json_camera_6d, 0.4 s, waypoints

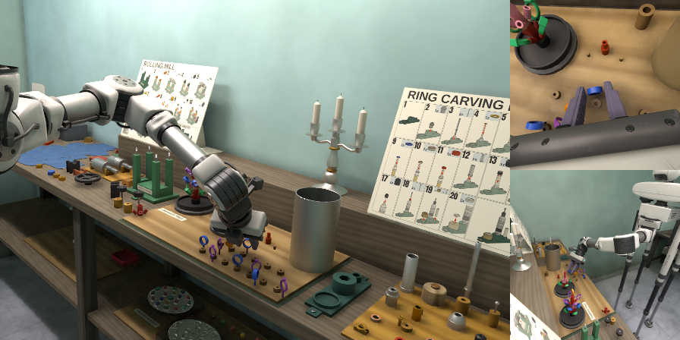R -18 167 979, 16 59 79, 94 15 -30, 29. Camera 461, 7 -96 -27
{"arm": {"position": [-0.018, 0.167, 0.979], "rotation": [0.294, -0.796, 0.529, 0.943, 0.150, -0.297], "gripper": 0.029}}

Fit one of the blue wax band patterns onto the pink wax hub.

{"arm": {"position": [-0.018, 0.167, 0.979], "rotation": [0.295, -0.794, 0.532, 0.943, 0.152, -0.296], "gripper": 0.022}}
